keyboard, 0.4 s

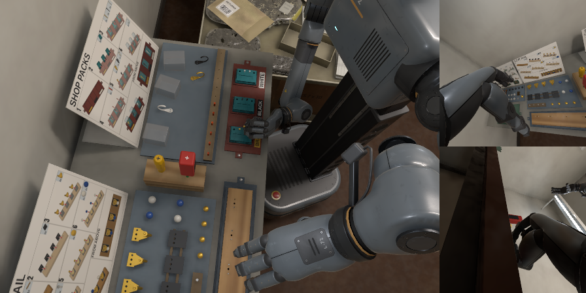R 140 1055 479, -98 15 10, -17 -54 -83, 0, tips 17 39 107, 24 49 109, 6 44 68, -13 41 61. L 120 540 43, 0 100 0, 94 0 34, 96, tips 17 13 122, 29 -106 123, 6 -107 125, -18 -107 121. Base. Camera 1097, 5 93 36, 100 -6 0

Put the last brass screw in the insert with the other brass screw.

R> d1 f2 s1
